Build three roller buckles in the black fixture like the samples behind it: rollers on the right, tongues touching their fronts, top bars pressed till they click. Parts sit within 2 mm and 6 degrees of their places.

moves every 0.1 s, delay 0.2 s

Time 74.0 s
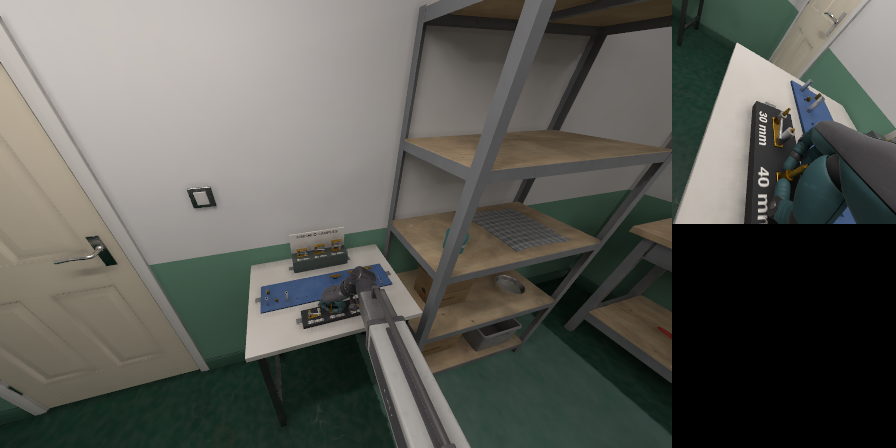C532 R495694385500600500403500525000t517535604i519560604m506533578r492530571l483531563e527640357

Rt500496501i499504501
Rt500497500i499503501
hold
hold
R501494501
R501483501
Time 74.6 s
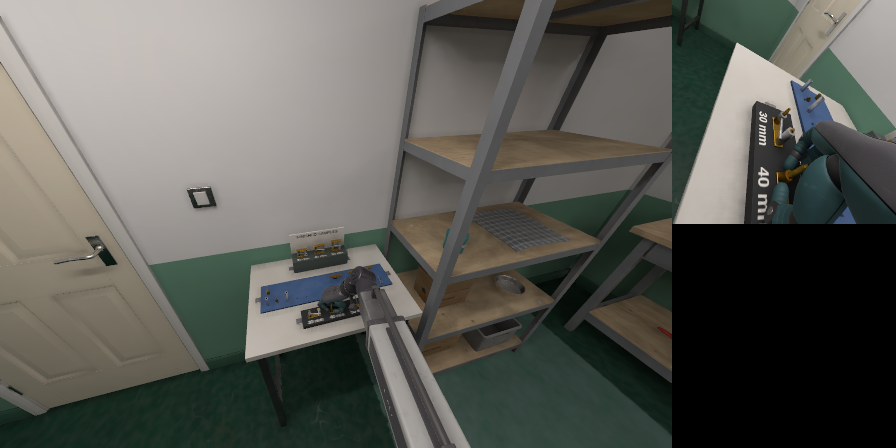C532 R495694385500600500403500525002t517531604i518564605m506533578r492530571l483531563e527640357

R499470501m500501502r500500502l500500502
R495462501m500501503r499501503
R483466504m500502506r499500504l500501504
R466479507m500502506r499501503l500502504
R453492509m500501503r500501503l500502504
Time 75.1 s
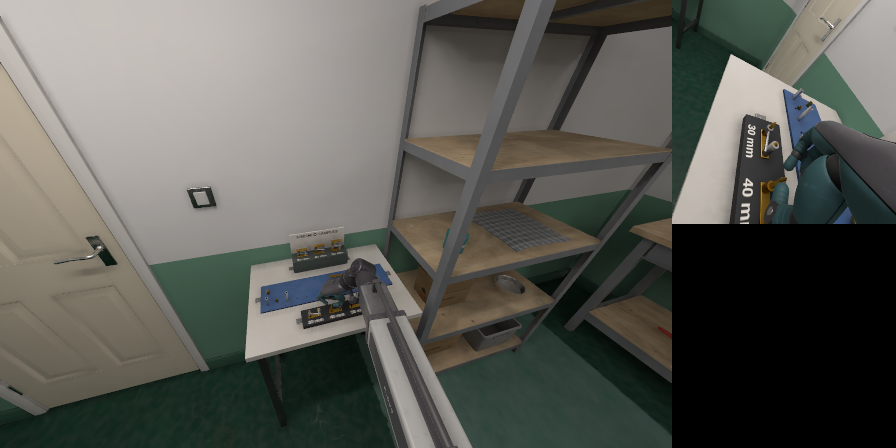C532 R493681386500600500403500525002t517531604i518564605m507534580r492530573l482531565e524628358

R448501510m500501503r500501503
R447505510
R447506510l500500501
R447505509l500500501
R447505510l500500501
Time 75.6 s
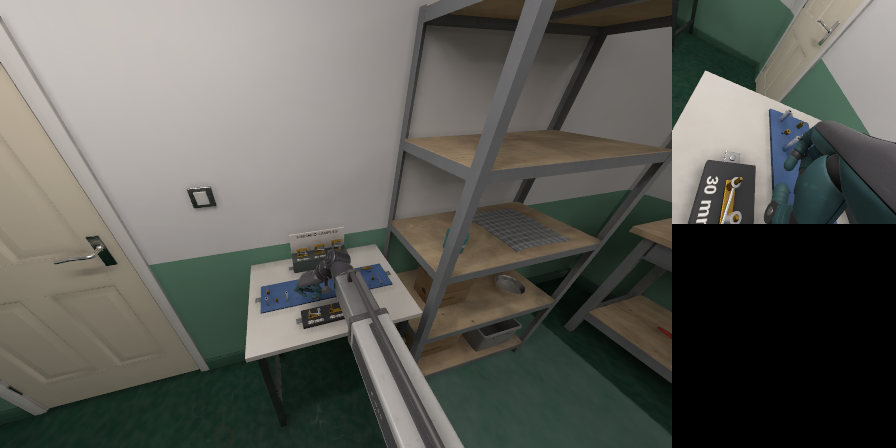C532 R468679390501600499403501525003t517531604i518564605m507536586r491531578l482533569e501628364

R447505510l500500501
R447506510
R453505509
R461504507
R474503505
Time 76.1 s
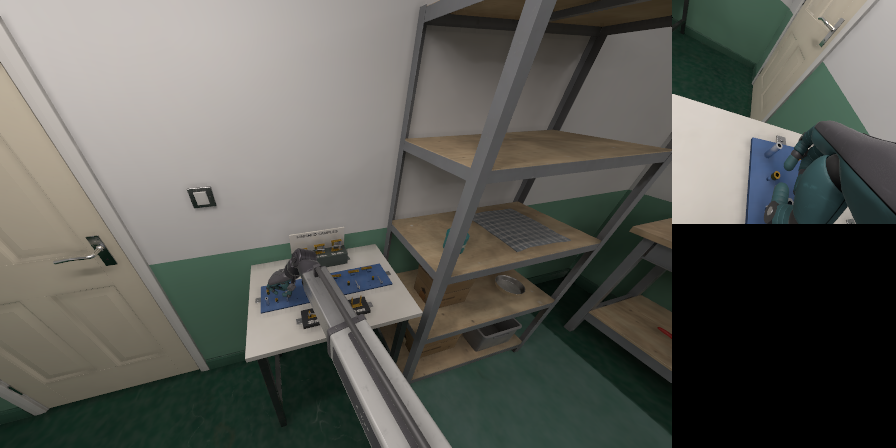C532 R440682395501600499403501525003t517531604i518564605m507536586r491532578l482532570e477630370

R489501502
R498500501
hold
hold
R501506498
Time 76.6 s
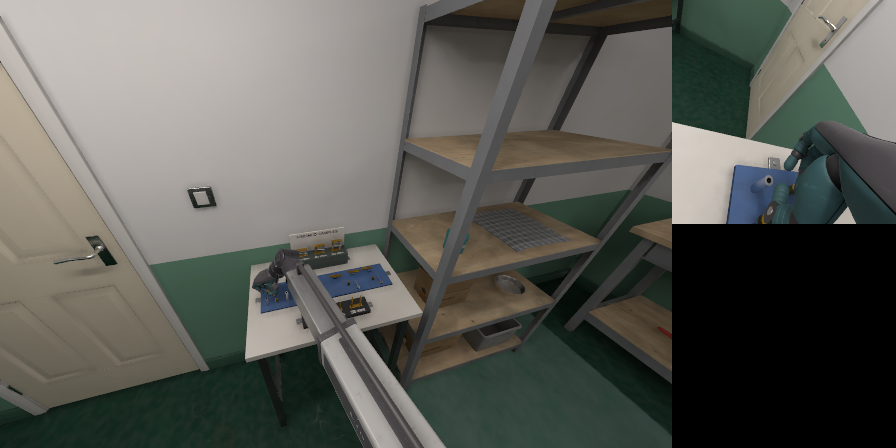C532 R430682396500600500403500525003t517531604i518564605m507536586r491532578l482532570e470631372

R501511496
R501513495
R501512497
R501511499
R500509500
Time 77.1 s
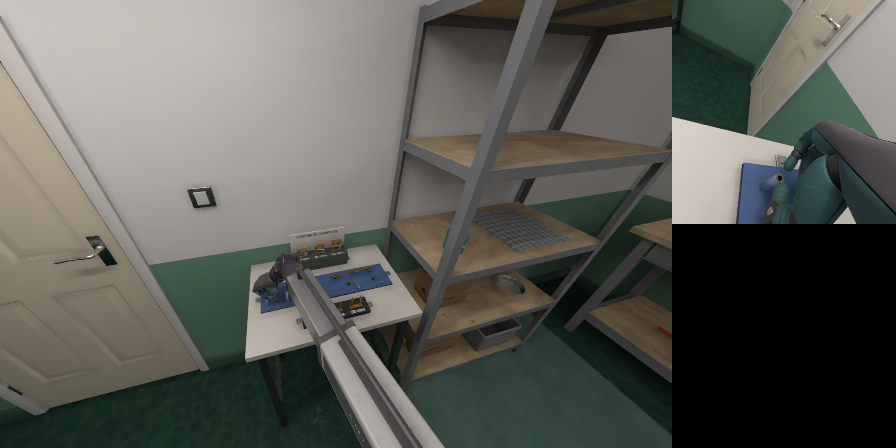C532 R430688395500600500403500526003t517531604i518564605m507536586r491532578l482532570e471635370

R500505500
hold
hold
Rt500503500i501496499
Rt500505501i501495499
Rt500504500i501495499
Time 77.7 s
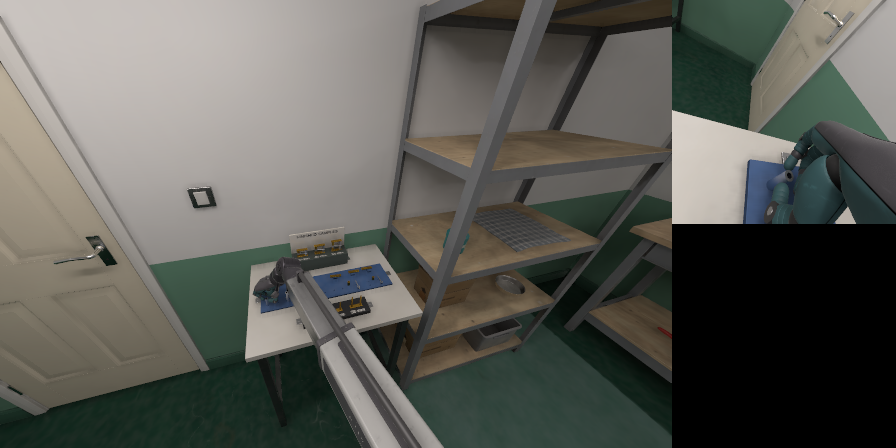C532 R430690394500600500403500525002t517532604i518563605m507536586r491532578l482532570e470637370

Rt500503500i500495499
Rt500498499i500499499
Rt500500498i500498498m500500498r500499498l501500499
Rt501501498m500498496r500499496l501499496
Rt501503499i501497499m500498496
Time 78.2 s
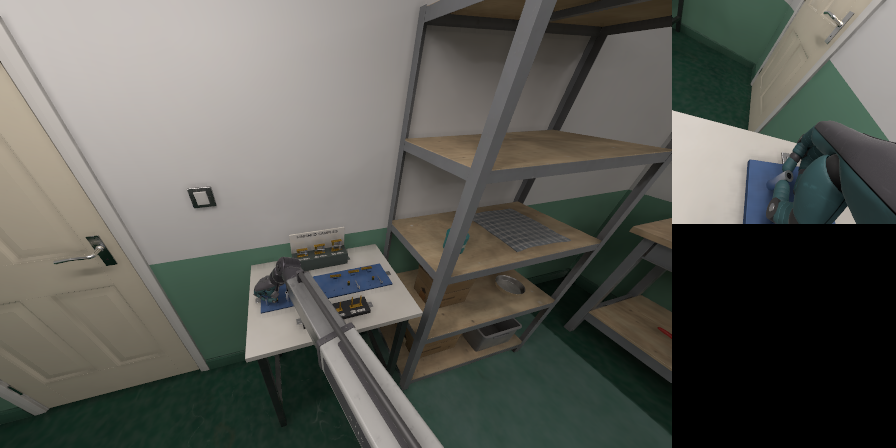C532 R430690394500600500403500525000t517534604i519558604m507536586r491531578l482532570e470637370

Rm500498496r500499496l501499496
Rm500498496r500499496l501499496
Rt499502499i500496498m500499496r500499496
R501497501r500499496l501500498
R501492501m500500497r500499496
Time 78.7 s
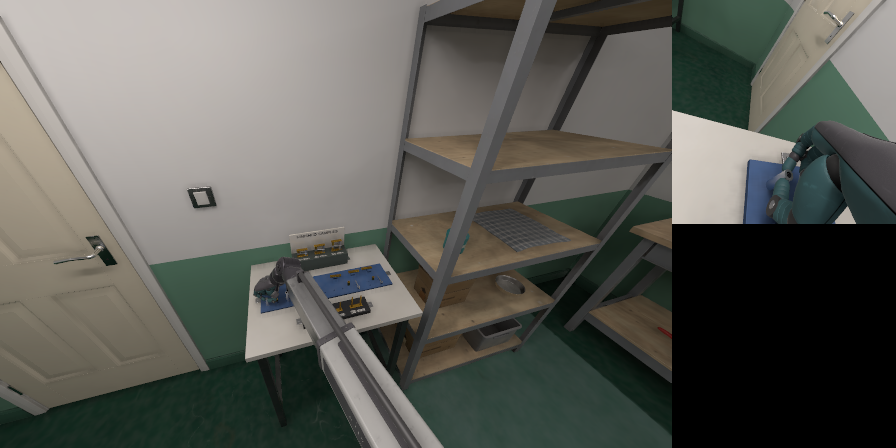C532 R430690394500600500403500525000t518536604i519558604m507533580r492530572l483531563e470637370

R503485500
R507479500
R519480499
R536486497
R550491496
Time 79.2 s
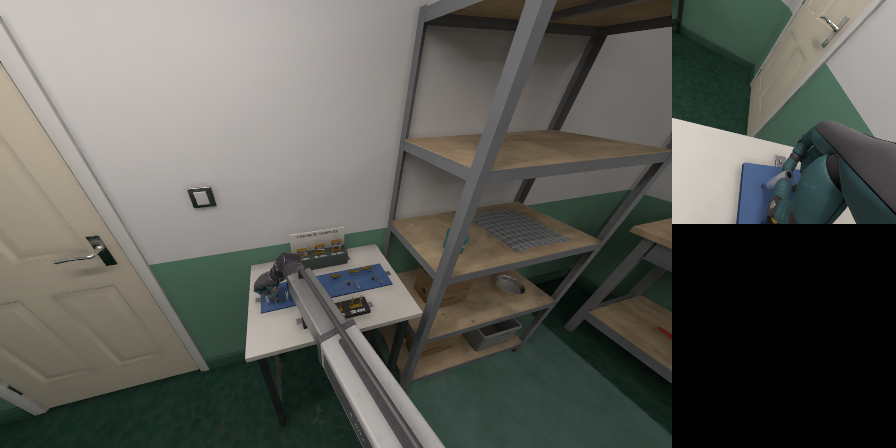C532 R433683394500600500403500525000t518536604i519558604m507533577r492529570l483531561e474631369

R554493496
R555494496
R555495495
R556495496
R555494496
